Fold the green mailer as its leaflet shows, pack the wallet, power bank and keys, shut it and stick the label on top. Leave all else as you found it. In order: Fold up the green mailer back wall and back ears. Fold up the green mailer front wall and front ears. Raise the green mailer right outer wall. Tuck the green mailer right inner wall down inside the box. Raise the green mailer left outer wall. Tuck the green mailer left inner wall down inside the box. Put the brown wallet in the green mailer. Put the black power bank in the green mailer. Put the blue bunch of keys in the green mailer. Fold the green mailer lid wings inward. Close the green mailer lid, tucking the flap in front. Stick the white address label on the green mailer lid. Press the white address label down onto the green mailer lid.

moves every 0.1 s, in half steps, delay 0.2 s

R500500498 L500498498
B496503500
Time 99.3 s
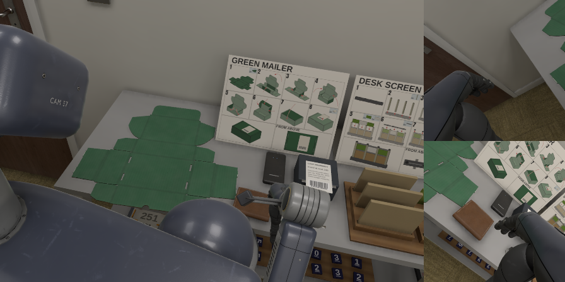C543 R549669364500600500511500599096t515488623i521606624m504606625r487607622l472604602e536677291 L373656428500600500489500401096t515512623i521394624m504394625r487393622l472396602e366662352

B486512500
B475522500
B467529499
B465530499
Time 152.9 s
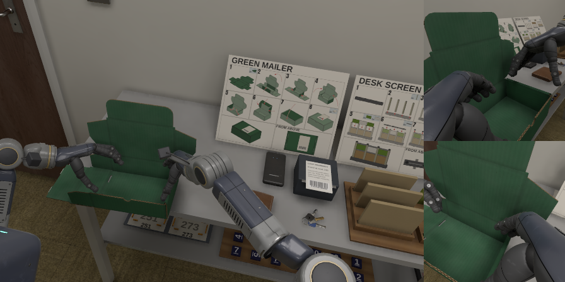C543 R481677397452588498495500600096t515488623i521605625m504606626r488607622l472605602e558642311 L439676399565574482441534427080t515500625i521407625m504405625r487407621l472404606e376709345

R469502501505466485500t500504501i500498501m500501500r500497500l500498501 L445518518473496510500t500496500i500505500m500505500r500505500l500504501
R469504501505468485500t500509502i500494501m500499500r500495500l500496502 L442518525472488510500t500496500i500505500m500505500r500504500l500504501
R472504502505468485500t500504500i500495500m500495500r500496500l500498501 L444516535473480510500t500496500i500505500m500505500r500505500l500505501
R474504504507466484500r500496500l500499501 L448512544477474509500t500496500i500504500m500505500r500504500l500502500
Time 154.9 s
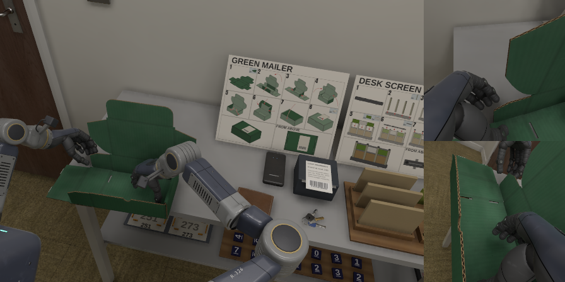C543 R467698401494600493425500566078t515501625i521593626m504593625r488594622l473595607e545652334 L419692429557581487486494401036t515477624i521427625m504425625r488424622l473422609e368699353

R502520498 L496500462517498513500
R502522498 L498500453515500513500
L504500452515502513500
R503522497 L513502454515502511500
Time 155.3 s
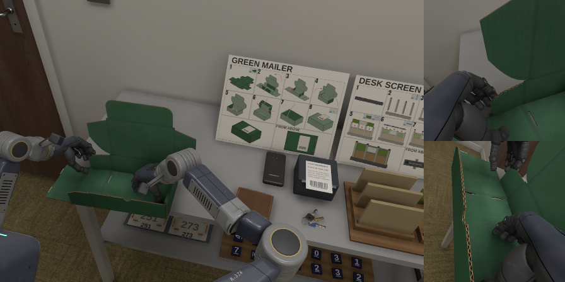C543 R467701401494600495425499566078t515500625i521593626m504592624r488594622l473595607e546655333 L419693423548588500489506401042t515481624i521424625m504425625r488424622l472422609e368706348

Rt501501500m500503502 L519502457512502510500
L526500461513504512500i500503500
Rm500504502 L535500466516504515500
L543500474520504518500i500504500e510502490
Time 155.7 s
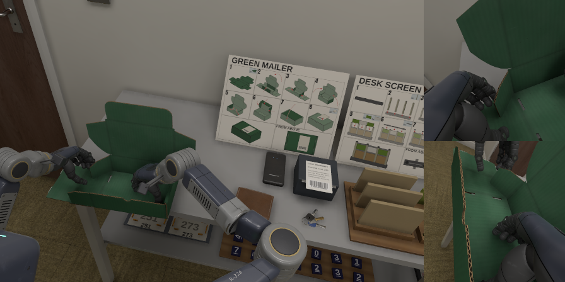C543 R466701401494600495425499566078t515499624i521593626m504591624r488594622l473595607e545655334 L422694412539592511487517402042t515481624i521423625m504425625r488424622l472422609e369712342

Rt501502500m500505502 L548498483523504522500
L549498491527502523500
Rm500506503 L553498497531502520500
L552500503531500518500
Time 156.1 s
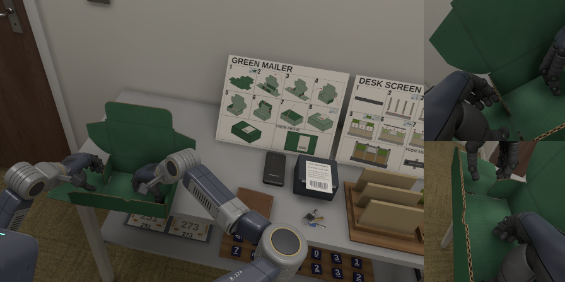C543 R467701401494600495425498566078t515499624i521593626m504592624r488594622l473595607e546654334 L430693409527593524482529406041t515481624i521426625m504425625r488424622l472422609e371712340

Rt500502501 L545506511532500517500i500499500
Rm499506502 L537508519532504516500
R501524496m499507502 L528504525530512514500i500498500
Rt500502500m499507501 L517502521521512512500
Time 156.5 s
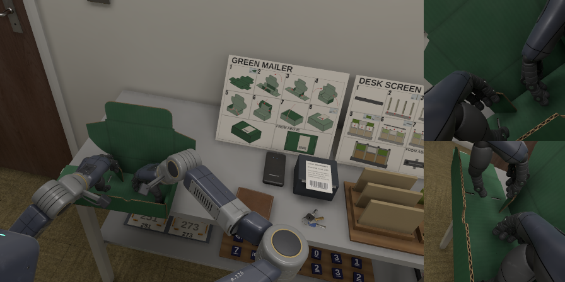C543 R467701401493600496425497566078t515500624i521593626m505592626r488594622l473595607e546655333 L440694411514588545476548415040t515481624i521427625m504425625r488424622l473422609e375714339

L505502511509506504500
Rm499508501 Li500499500m500499500
hold
L498500502500500500500
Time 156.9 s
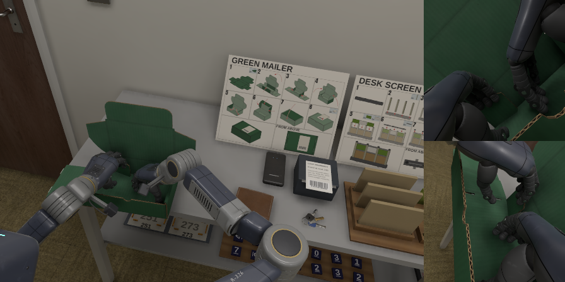C543 R467701401493600496425498566078t515500624i521593626m504592625r488594622l473595607e546655333 L443694415511582555467556424041t515481624i521425625m504426625r488424622l473422609e374715338

Rm499508501
Lm500498500
L499500504
Rm499509501 L499500506m500498501
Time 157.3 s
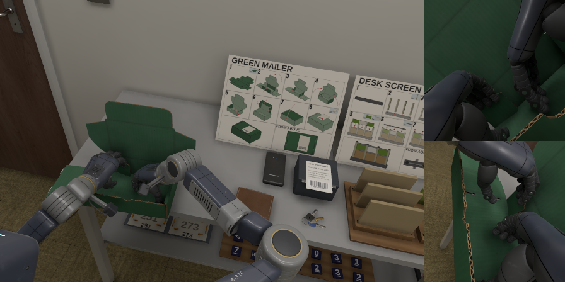C543 R467701401493600496425498566077t515500624i521593626m504592625r488594622l473595607e546655333 L443694415512582555467556424041t515481624i521425625m504426625r488424622l473422609e374715337

hold
hold
hold
L479504490499514504500
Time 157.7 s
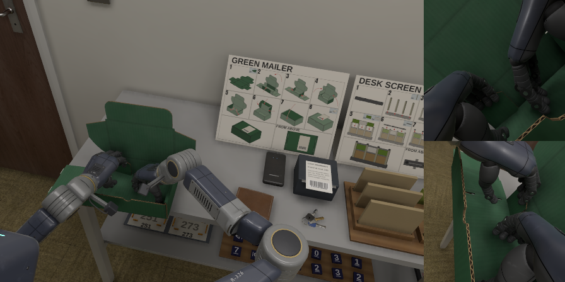C543 R467701401493600496425498566077t515501624i521593626m504593625r488594622l473595607e546655333 L443694416512582555467556424042t515481624i521425625m504425626r488424622l473422609e374715338

L459504482497530507500
Rt500501501m498509501 L445502483495536505500m499499500e439500474
Rm498510501 L440500488493536506500
L439500495493538504500m500500499
